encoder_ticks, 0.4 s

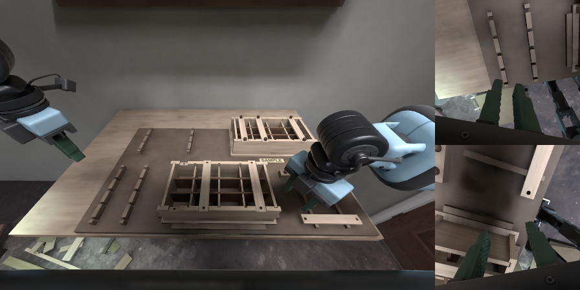R joints 110 55 -84 136 -87 95 -38, 343 -210 1002, 1 -1 -100, -87 -49 0, 48. L joints 124 69 -81 118 104 -106 26, 399 343 1108, 0 0 -100, -42 -91 0, 16. Torso joints 451. Base. Head 0 45. Camera 169 0 1368, 71 0 -71, 0 -100 0
3297,2671,1097,3595,1056,3123,1616,48,3456,2833,1126,3386,3230,839,2344,16,451,0,0,2048,2049,2559

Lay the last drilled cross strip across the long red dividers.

3262,2894,1084,3634,1023,3092,1680,48,3455,2833,1126,3385,3229,839,2344,16,451,0,0,2048,2051,2558
